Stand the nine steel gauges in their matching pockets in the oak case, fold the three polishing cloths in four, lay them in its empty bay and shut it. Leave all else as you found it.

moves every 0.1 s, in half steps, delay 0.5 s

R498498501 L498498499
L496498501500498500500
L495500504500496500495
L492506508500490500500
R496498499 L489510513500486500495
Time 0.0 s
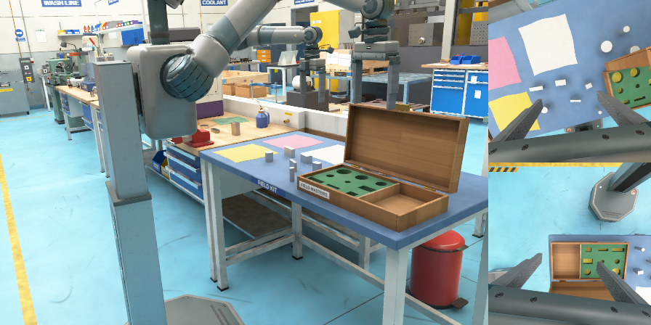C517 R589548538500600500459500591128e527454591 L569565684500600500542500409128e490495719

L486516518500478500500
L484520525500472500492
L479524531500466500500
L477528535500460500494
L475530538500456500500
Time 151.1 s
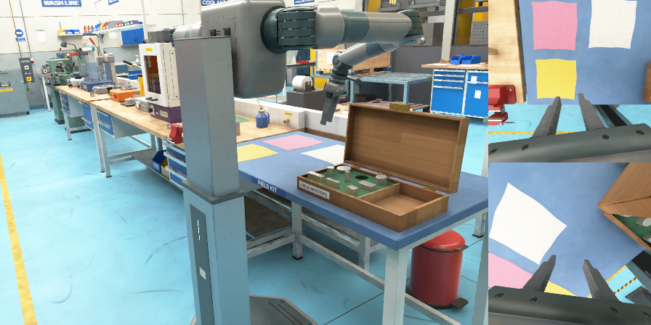C517 R584589681475596510455497411064e632497600 L507549732500600500566500425040e424490746

R539500508504454505503e483514528
R541502507504452505500
R544502502504452505500
R553504488502454506500
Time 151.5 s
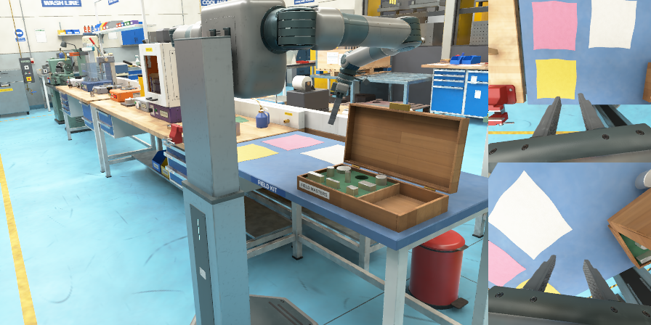C517 R591590683470595503482497402064e631501602 L507549732500600500566500425040e424490746

R561508467502456506500
R570512439500460506500
R578514414500466506500e523512456
R578516398499474504500e533508437
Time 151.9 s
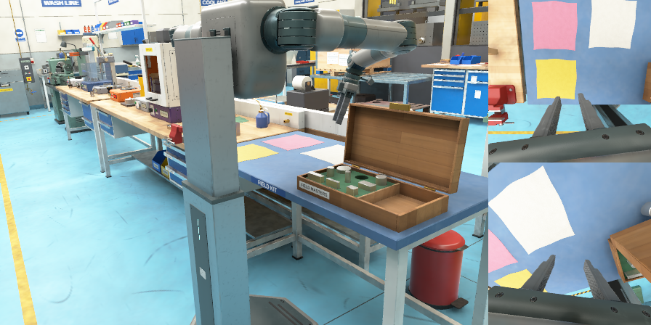C517 R597590685468595497504498400067e628504605 L507549732500600500566500425040e424491746

R579516387499478504500e537506430
R574518384497482505500e535506422
R574518384497482505500e531508425
R574518384497482505500e528508428
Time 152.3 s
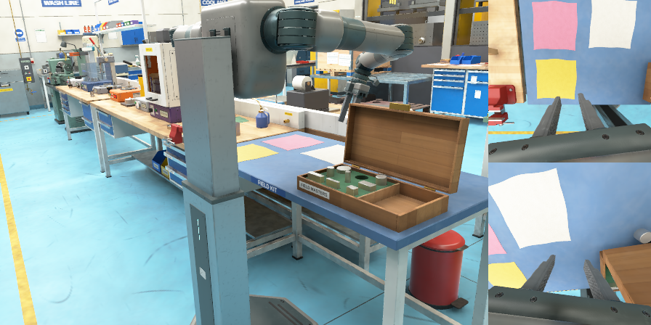C517 R608592679466593489529499404067e629507603 L507549732500600500566500425040e424490746

R575516386497482505500e525506431
R576518386497484505500
R574518384497484505500
R568528384497484505500
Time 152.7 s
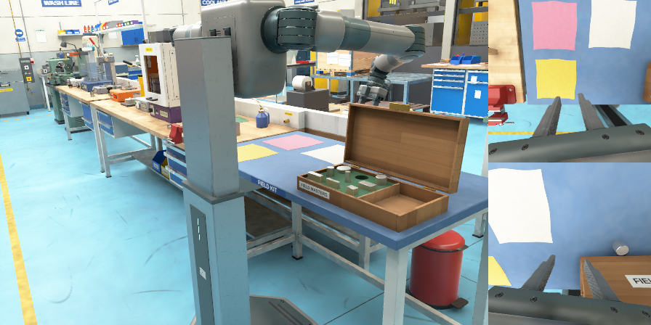C517 R620595661465592485539500408067e635507591 L507549732500600500566500425040e424490746

R554538388497484505500e511516435
R527556401
R501568419499492502500
R483572438
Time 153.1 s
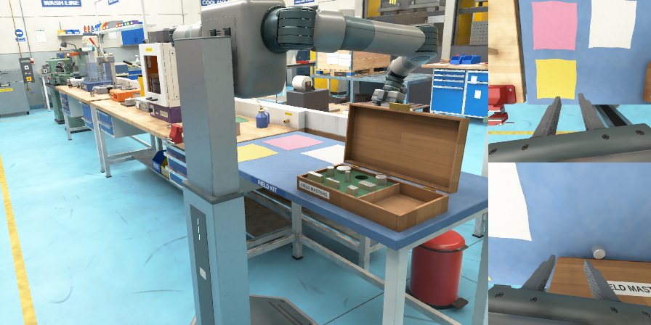C517 R632598644464591480547500412067e639508579 L507549732500600500566500425040e424490746

R475564455
R477550469
R484534480
R488520487
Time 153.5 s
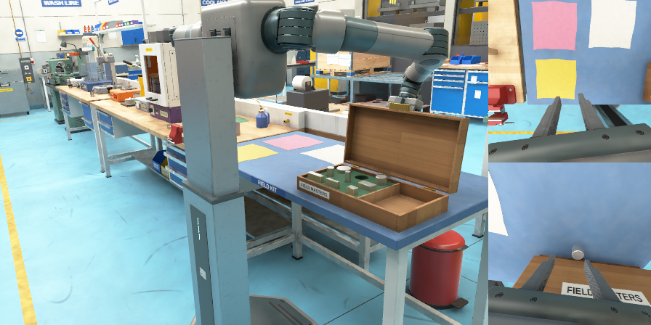C517 R638604630463590477553500415067e641512569 L507549732500600500566500425040e424491746

hold
hold
hold
hold
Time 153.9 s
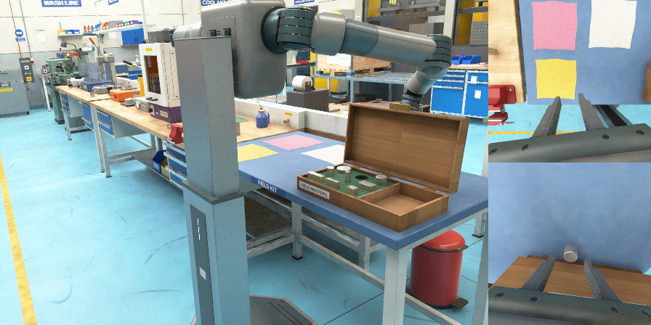C517 R635614624463590476554500416067e641516565 L507549732500600500566500425040e424491746

Re501486512
Re504466522
Re505448534
Re504444538
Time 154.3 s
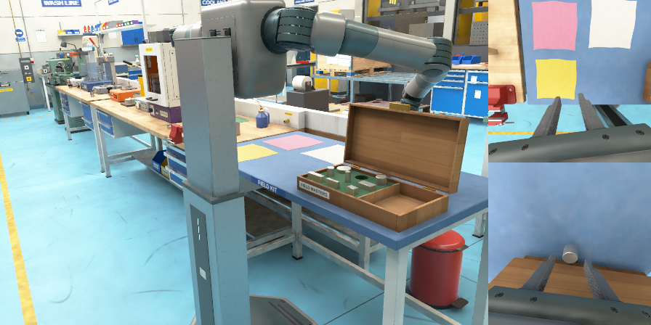C517 R634616623463590476554500416067e640517564 L507549732500600500566500425040e424491746

Re502438545
Re499440550
Re496440553
Re493442556
Re490446555
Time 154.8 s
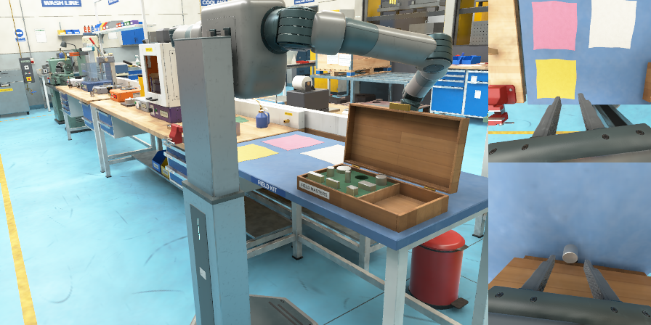C517 R634616623463590476554500416067e641511567 L507549732500600500566500425040e424490746

Re487448558
Re485454558
Re485462552
hold
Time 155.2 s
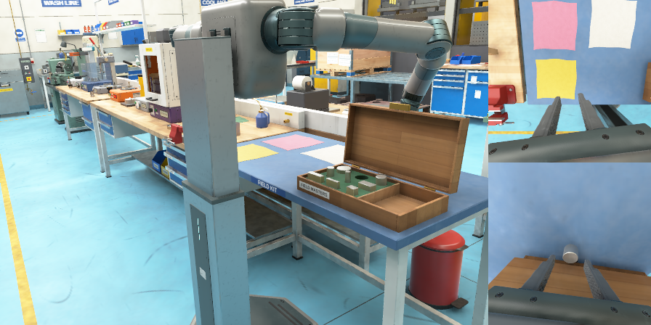C517 R634616623463590476554500416067e641501575 L507549732500600500566500425040e424490746

hold
hold
hold
hold
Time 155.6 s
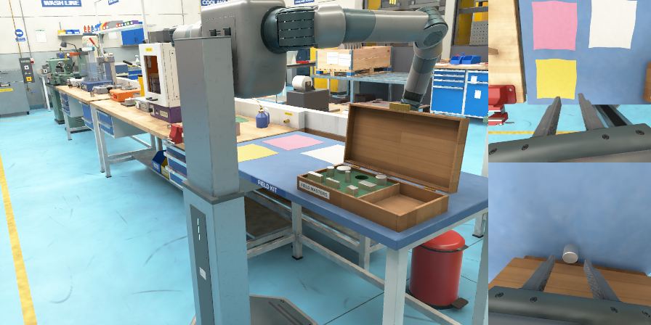C517 R634616623463590476554500416067e639493583 L507549732500600500566500425040e424490746

hold
hold
R497502497
R496506495
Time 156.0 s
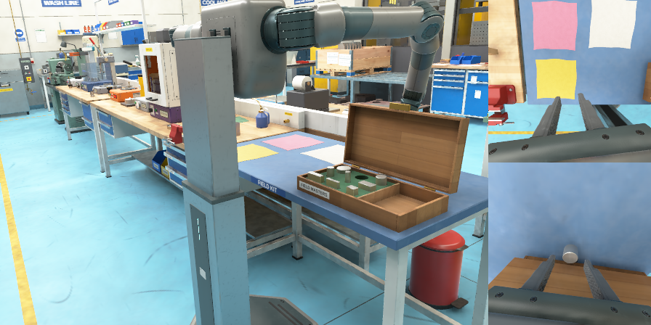C517 R634616622463590476554500416067e639491585 L507549732500600500566500425040e424490746

R494510493
R493512491e502520493
R492512492e504524491
R492512492e503522489
R492512494e502520491
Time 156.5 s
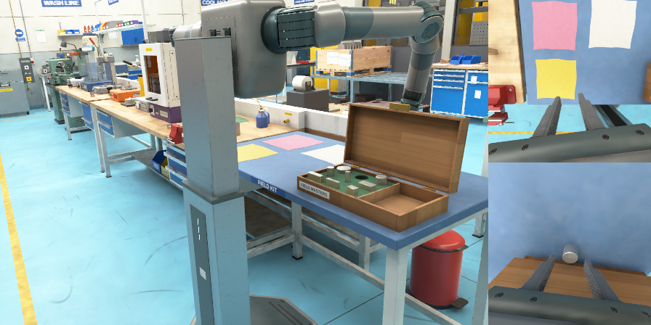C517 R634616622463590476554500416067e639492585 L507549732500600500566500425040e424490746

R493512491e502522493
R492514492e502522491
R492514492e501520489
R492512494e501520489
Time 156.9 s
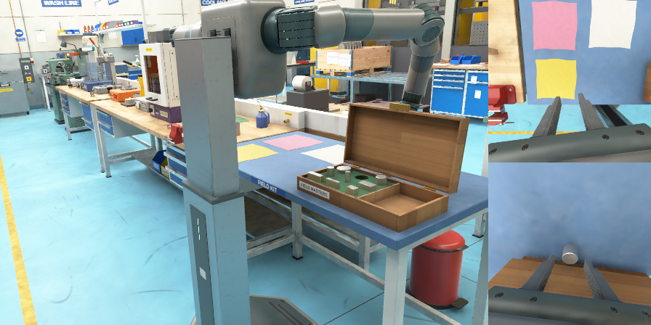C517 R633618622463590476554500416067e639494583 L507548732500600500566500425040e424491746

R492512494e501522489
R492512492e502524491
R492512492e501522489
R493512491e501524489
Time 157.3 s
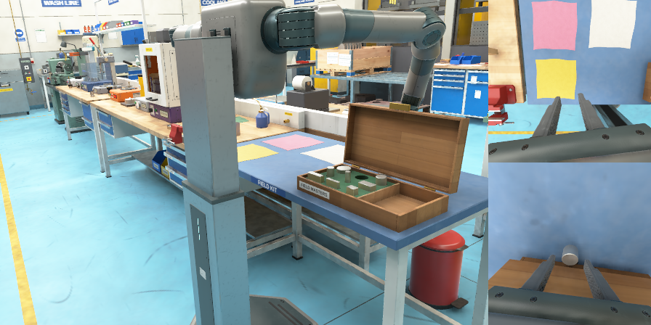C517 R632620621463590476554500416067e639497582 L507549732500600500566500425040e424491746

R493512491e501524489
R492512494e500520492
R492514492e500522492
R492512494e500522492
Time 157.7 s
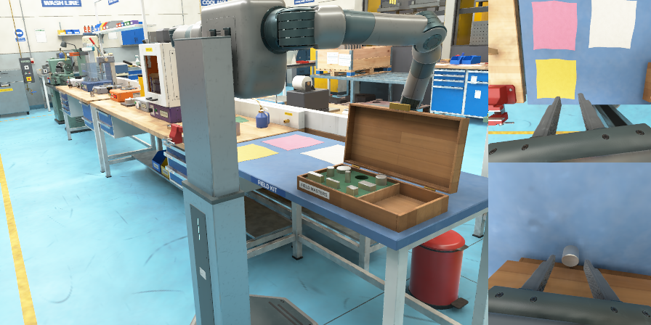C517 R631623620463590476554500416067e640499580 L507549732500600500566500425040e424491746

R492512494e500524492
R492512494e499522490
R492512492e499520490
R492512492e499522490
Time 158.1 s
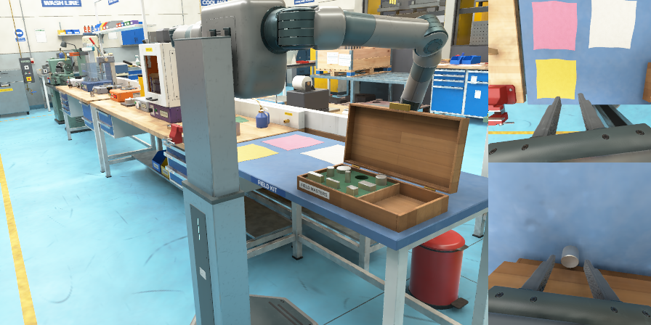C517 R630625619463590476554500416067e640502578 L507549732500600500566500425040e424490746

R493512491e499524490
R493512491e498520494
R492512494e498522492
R492514492e498522492
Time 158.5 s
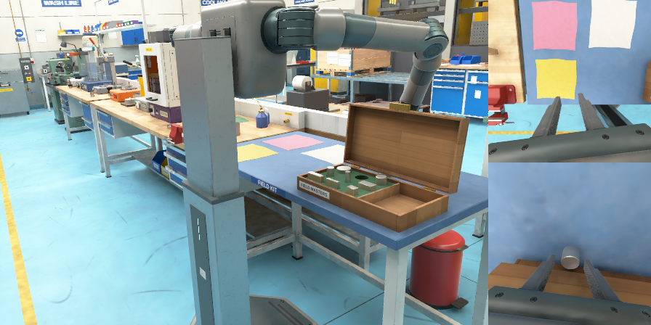C517 R628627619463590476554500416067e640505576 L507549732500600500566500425040e424490746

R494512493e498520492
Re498514494
hold
hold
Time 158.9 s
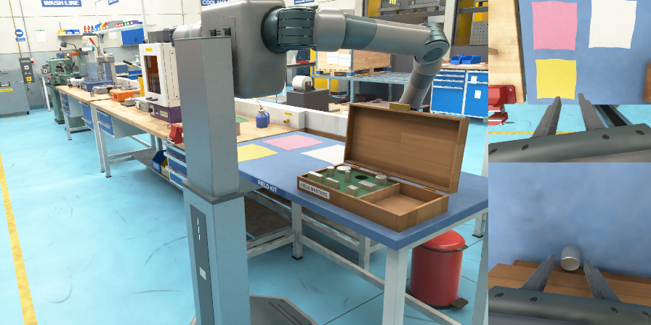C517 R627629618463590476554500416067e640508574 L507549732500600500566500425040e424490746

hold
R497498497500500500460
R497498497500500500460
R498500499500500500460
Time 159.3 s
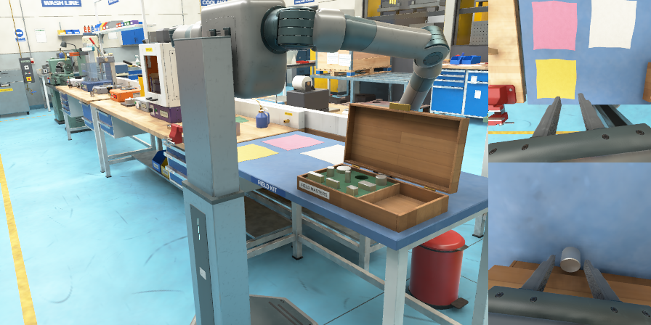C517 R627630618463590476554500416067e640510573 L507549732500600500566500425040e424490746

R499498498500500500490
R499498498500500500490
R499498498500500500490
hold
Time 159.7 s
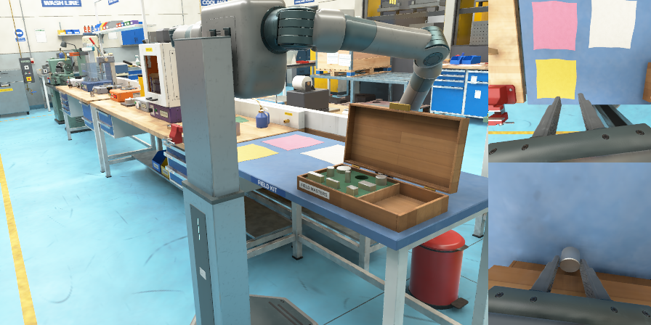C517 R627630617463590476554500416046e640510573 L507549732500600500566500425040e424490746

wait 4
Re499520488
Re498536471
Re498548461
Re496552462
Re493552467
Re491554467
R499498498e490546472
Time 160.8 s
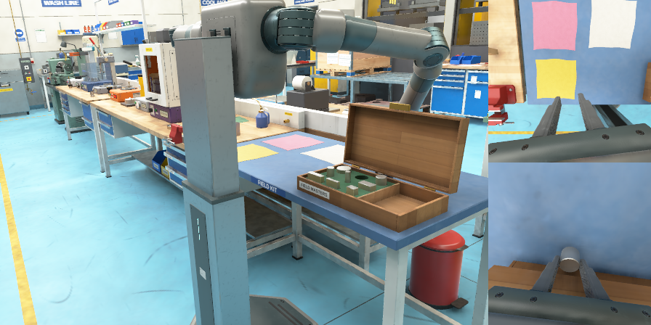C517 R627630618463590476554500416046e640512572 L507549732500600500566500425040e424490746

R506494500e492534486
R514490506
R529482515
R537470523
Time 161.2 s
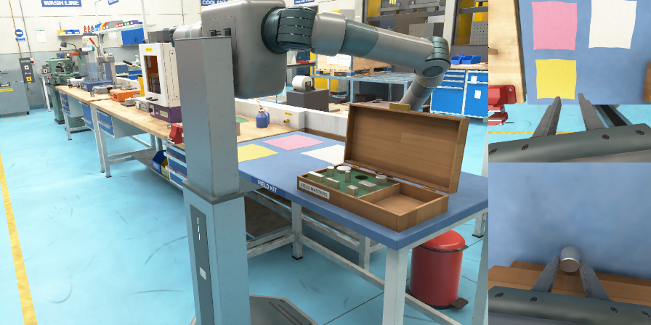C517 R627630618463590476554500416046e640520566 L507548732500600500566500425040e424490746

R543450530
R543426536
R539402543e508452535
R529390552500502500500e507446542
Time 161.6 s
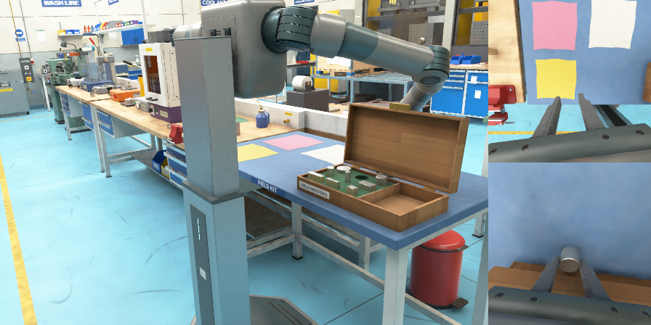C517 R629630618463590476554500416046e639524564 L507549732500600500566500425040e424490746

R508390568500504500500e502454553
R483404583500506500500
R457422599500508500500
R442438605500510500500
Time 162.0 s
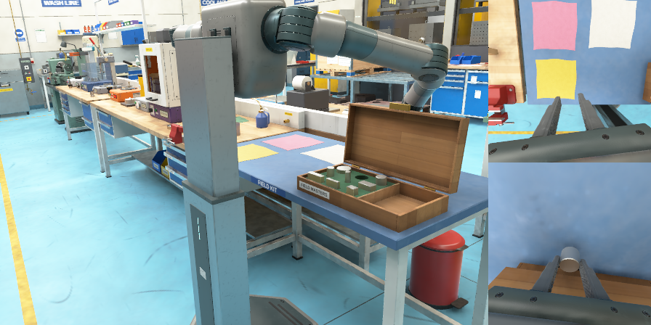C517 R636619625463590476554500416046e639520568 L507549732499600500566500425040e424490746

R430450608500510500500e476490587
R426454609501510502500e472492593
R424454610501512502500e468490596
R425454612500512500500e463488591
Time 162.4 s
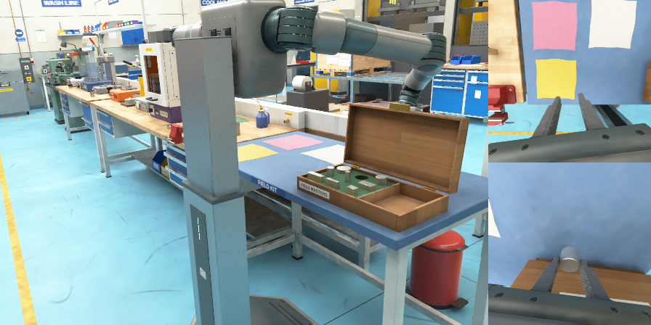C517 R635606636463590477552500414046e639513575 L507549732499600500566500425040e424490746

R426454609500512500500e459490592
R424456610500512500500e454490596
R424456608500514500500e451488592
R421456605500518500500e450490584
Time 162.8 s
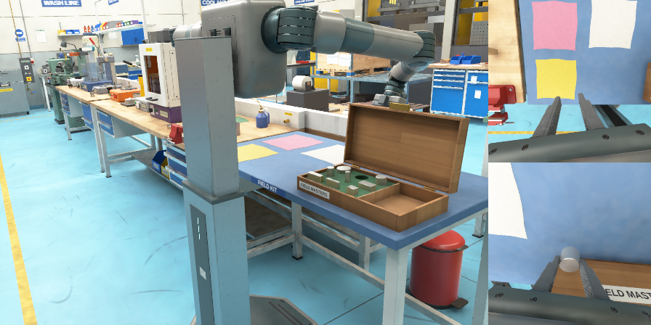C517 R624599653461590479547500412046e636511588 L507549732499600500566500425040e424490746

R418454595502526499500e462486564
R419458576502536499500e478486539
R424464550501542502500e495486512
R433470527501546502500e509488489
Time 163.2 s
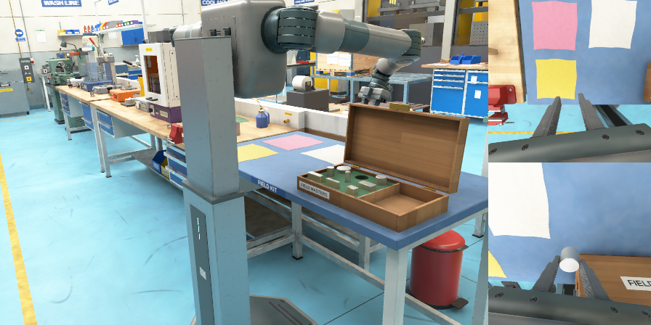C517 R612593673460590481540499408046e629509602 L507549732499600500566500425040e424491746

R441476512501548502500e518492474
R447478504501548502500e522490467
R449480502501548502500e522488467
R448478500501548502500e521486469
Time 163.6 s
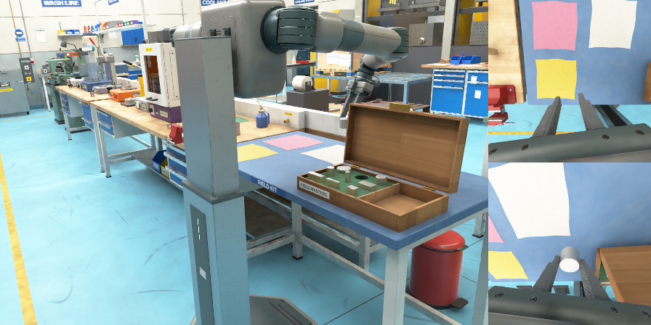C517 R599587685458590489523499403046e626507609 L507549732500600500566500425040e424490746

R448478500501548502500e520482468
R448478500501548502500e517480472
R450480499500548500500e513478480
R450480499498548501500e509474487
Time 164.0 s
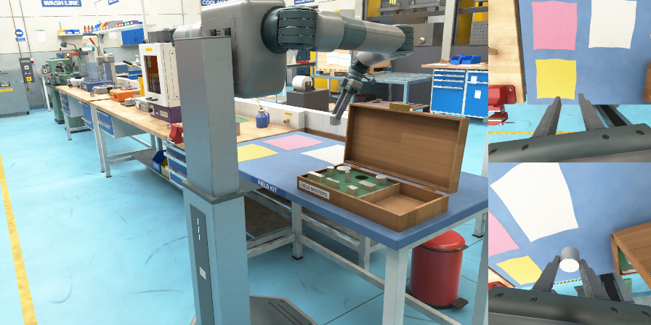C517 R591585687456590501497500400046e629505604 L507549732499600500566500425040e424490746

R452480499500548500500e508472490
R452480499501548502500e506468492
R452480499501548502500e503466497
R454480498501548502500e501460502
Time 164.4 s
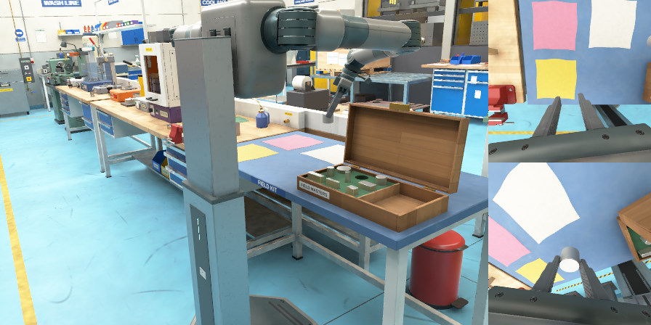C517 R584583687458590511475500403046e632502599 L507549732500600500566500425040e424491746

R455484494501548502500e498460507
R458486489501550502500e494458510
R462492483501550502500e497462505
R467498478501548502500e497470505
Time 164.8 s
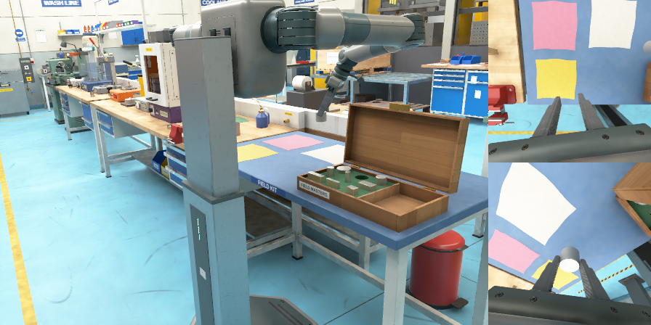C517 R577580688462590522451500413046e633496597 L507549732499600500566500425040e424490746

R472502473499548502500e499484502
R476508467499548502500e500498500
R479512462499548502500e501512498
R481512462501548502500
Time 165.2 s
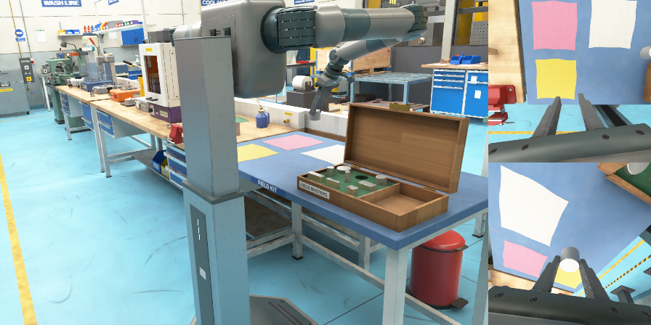C517 R570579687470590532427500431046e633490598 L507549732500600500566500425040e424491746

R481512462501548502500
R481512462501548502500
R481512462501548502500
R481512462501550502500
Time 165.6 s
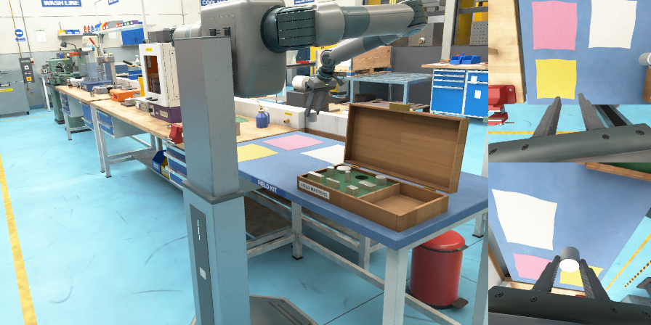C517 R567581683478590538414500449046e633488598 L507549732499600500566500425040e424490746

R481512462500550500500
R483512461500548500500
R483514459500548500500
R483514459502548501500
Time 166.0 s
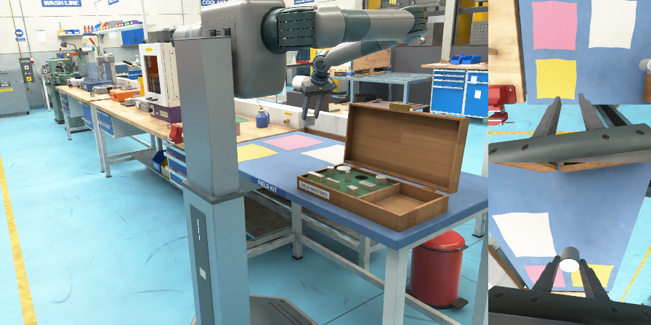C517 R564584677489590542403500476046e633495597 L507549732500600500566500425040e424490746

R483512459502548501500e475558523
R486512458502548499500e472556526
R492514457500548500500e473556522
R499516452500548500500e477554515
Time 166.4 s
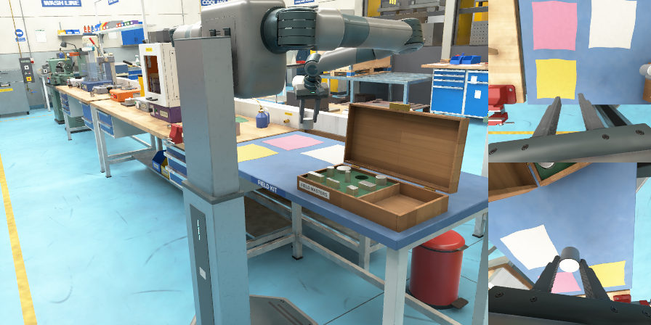C517 R562586672499590543400500499046e632504599 L507549732500600500566500425040e424490746

R511520449500548500500e483544507
R524522444500548500500e489532499
R537526440500548500500e501532481
R547528437500548500500e506534469
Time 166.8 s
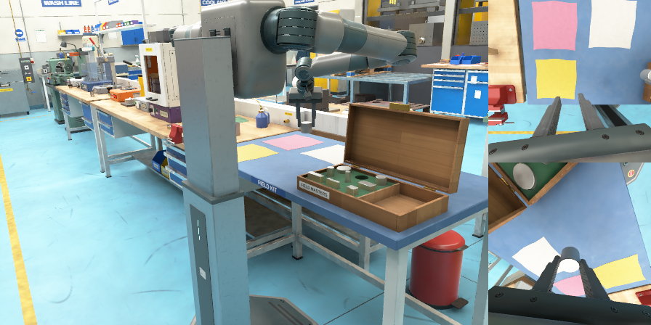C517 R560589667511590543403500525046e628513603 L507549732500600500566500425040e424490746

R552530434500548500500e509540458
R556528433502550499500e512542451
R556528433502548499500e510542447
R558528432500548500500e511542441
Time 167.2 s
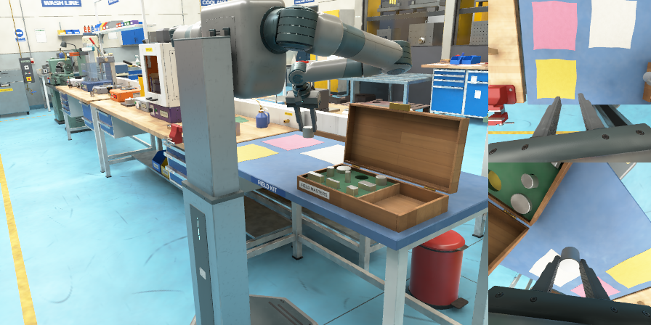C517 R562593659521590538413500549046e626520603 L507549732500600500566500425040e424490746

R558530430500548500500e512538439
R562530423500548500500e515534427
R571528410500544500500e523522411
R576524398500536500500e529510393
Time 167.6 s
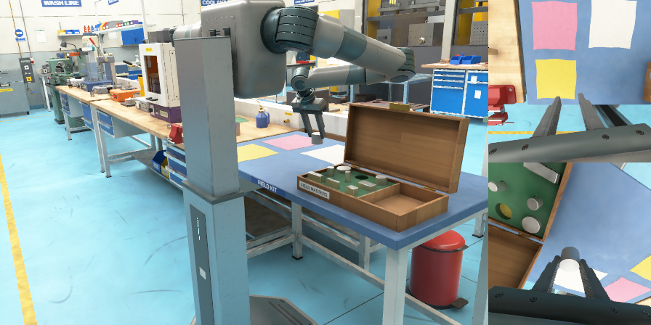C517 R572598648531590531431500572046e628527595 L507549732500600500566500425040e424490746

R579518389499526498500e538494375
R580512385499516498500e539480361
R578506383e535470349
R573508389e526474339
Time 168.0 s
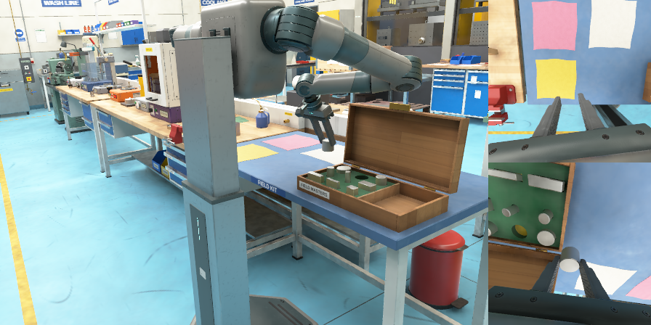C517 R581603638537590523448500585046e630532584 L507549732500600500566500425040e424490746

R564518401499502498500e514484353
R549530422e505492382
R530542450e497506428
R515546473e494514462
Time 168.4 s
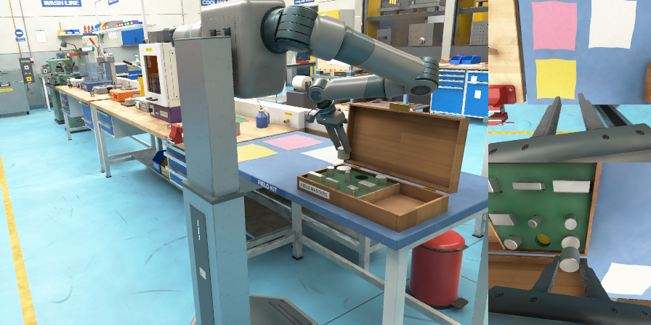C517 R593606622540590518458500591046e636531563 L507549732500600500566500425040e424490746

R505542488e493518483
R501530496e494516493
Re497508497
hold
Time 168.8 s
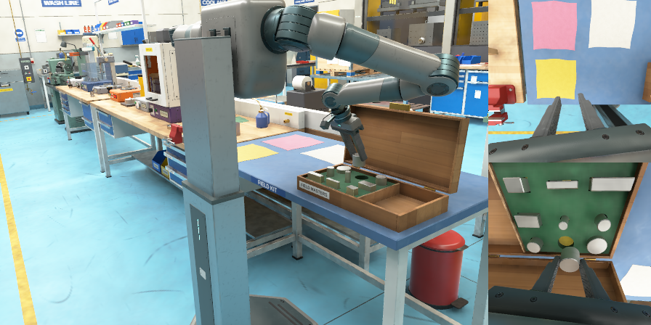C517 R602611609540590518459500591046e638529544 L507548732500600500566500425040e424490746

hold
hold
hold
R497498497502500499500
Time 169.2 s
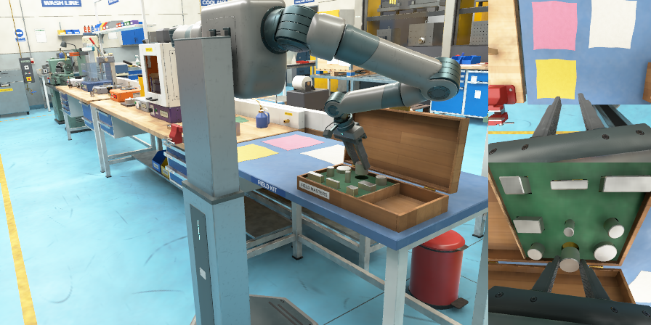C517 R603617607540590518459500591046e636532542 L507549732500600500566500425040e424490746

R499502496
R498506494
R498508494
R499508496
R499508496
R499510498e499502504
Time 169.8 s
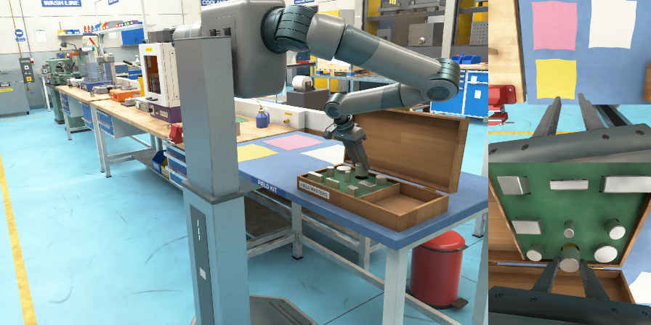C517 R603618607540590518459500591046e636532541 L507549732500600500566500425040e424490746

R497510497e500502506
R498510499
R499510496
R499510496
